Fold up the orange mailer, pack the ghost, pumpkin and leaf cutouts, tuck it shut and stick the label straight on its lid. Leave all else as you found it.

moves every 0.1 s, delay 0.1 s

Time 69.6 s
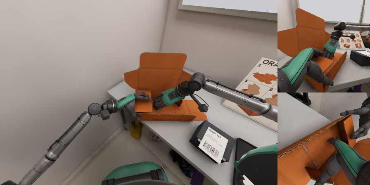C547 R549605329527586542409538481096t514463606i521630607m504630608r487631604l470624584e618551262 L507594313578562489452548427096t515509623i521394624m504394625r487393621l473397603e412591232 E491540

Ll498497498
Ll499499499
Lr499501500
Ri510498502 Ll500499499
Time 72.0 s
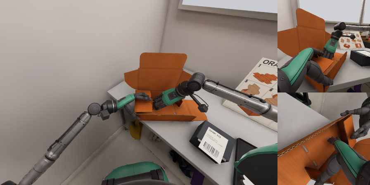C547 R549605329527586542409538481096t515463605i521630607m504630608r487631604l470624584e618551262 L506594313578562489452548427096t516508623i521394624m504394625r488393621l472396602e412591232 E491540

Rt500504503
Lt499500500
Ri510498503 Lr499501501
hold
L499501502500502501500
L496502503502505507500
R503513501500499494500 L492504505504508512500
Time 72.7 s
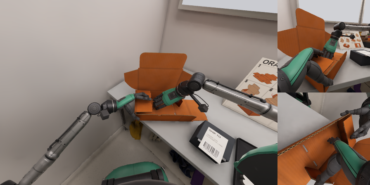C547 R549605329527587542409538481096t515463606i521630608m504630608r487631604l470624584e618551262 L506594313576564488448548429096t516508623i521394624m504394625r487392622l472396602e412590234 E491540

R502513502 L494505508504510515500r499502500
L497505511505510516500
R502514501500499494500 L500505513505509517500
R503514501i509497501 L501506514506508517500
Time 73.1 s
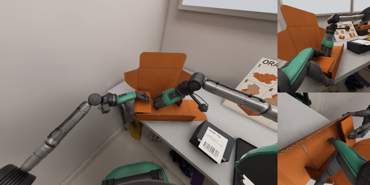C547 R548605329527586543409538481096t515463606i521630608m504630608r487631604l470624584e618551262 L504596315558580484430539440096t520511622i521394624m504394625r488394622l472396602e410586244 E491540

R503514501499498494500t500503503 L502506514507508516500t493497501
L503506512507508516500t497499501
Ri510497502 L502505510508507516500t500503500r498501500
L501505510509507516500
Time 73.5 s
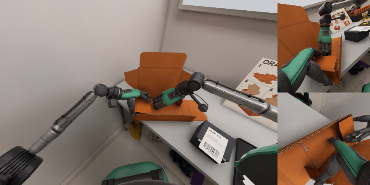C547 R549605329528586543410539481096t516463606i521630606m504630608r487631604l470624584e618552262 L504598320537592488417527452096t514509623i521394624m504394625r488394621l472396602e412581254 E491540

L500506510510507515500t501503500r498500500
L500507510511506514500r498500501
L499507509512506513500
Ri510497503 L498507509513507512500
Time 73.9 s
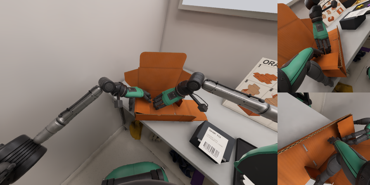C547 R548605329528586543410539481096t516463606i521630606m504630608r487631604l470624584e618552262 L503601323517599501408516464096t515512623i521394624m504393625r487393622l472396602e414577260 E491540

Rt498503502 L498506510513508510500
L498507510512509509500
Ri510496503 L497507510512511508500r500501500
Rt499504503i510496504 L496508510511513507500r501500500
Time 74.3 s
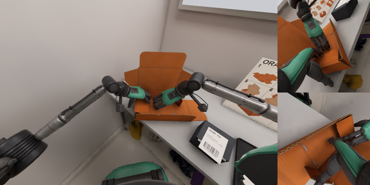C547 R548605329528586543410539481096t515463606i521630606m504630608r487631604l470624584e618552262 L501603327505598518403509479096t515512623i521394624m504393625r486394622l472396602e414575263 E491540

L496508510510514507500m499501501
L496507510510513507500m499502501
L497506509508511505500
Ri510496503 L497505507506508504500i500501500
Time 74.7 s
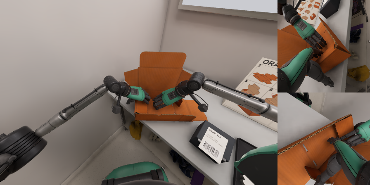C547 R548605329528586543410539481096t515463606i521630607m504630608r487631604l470624584e618551262 L499605331501595532400502498096t515512623i521393624m504393626r487393622l472396602e414573264 E491540

Li500502501
L499502503
hold
Lm500501500
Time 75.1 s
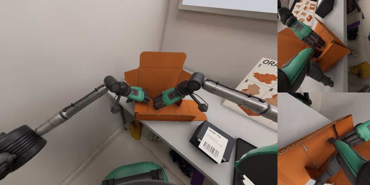C547 R548605329528586543410539481096t515463606i521630607m504630608r487631604l470624584e618551262 L499605332500594534400500502096t515512623i522393624m504394626r487393622l472396602e414573265 E491540

Lt502487502i499500500m500498500r500506500l500506503
Ri510495503 Lt504476503r500515502l498512506
Lt505462503r499520503l496517507
Lt504463500i500506502m500513501r497520501l496517506
Lt503468497i501505501m500520501r498520500l498518504
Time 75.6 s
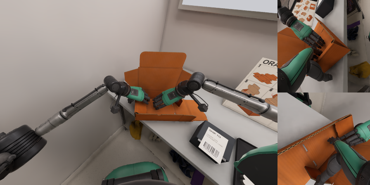C547 R548605329528586543410539481096t515463606i521630607m504630608r487631604l470624584e618552262 L499605332500594534400500502076t519483627i521393624m504392626r486407624l469410609e414573265 E491540

Li501518504m499519501r498519499l499518502
Lt502481495i502520503m499519498r500519498l502517501
Lt502477493i503520502m501519497r501519497l504516499
Li502520500m501518496r502518496l506515498
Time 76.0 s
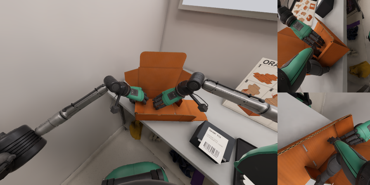C547 R548605329528586543410539481096t515463606i521629607m504630608r487631604l470624584e618551262 L499606332500594534400499502036t521466626i523413628m503418626r483425624l469432612e414573265 E491540

Li500519498m501517494r504517495l506515497
Li498519497m501517493r505517494l506515496
Rt500504503i510496503 Li498519495m501516492r505517493l506514495
Lt501479493i498518495m501516492r504516493l507514495
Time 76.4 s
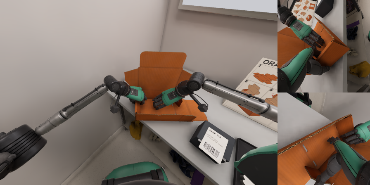C547 R548605329528586543410539481096t515463606i521630607m504630608r487631604l470624584e618552262 L499605332500594534400499502017t522467626i523433626m504436620r487438621l472443611e414573265 E491540

Lt495488496i498504499m500501501r501502499l504506497
L501500499504499497500t496473489i498506498m499490507r499495503l499490500
Ri510496504 L501499499509499495500t499458478i498511496m499492507r498495503
L502498500512499494500t503452471i499517493m500501501r499500501
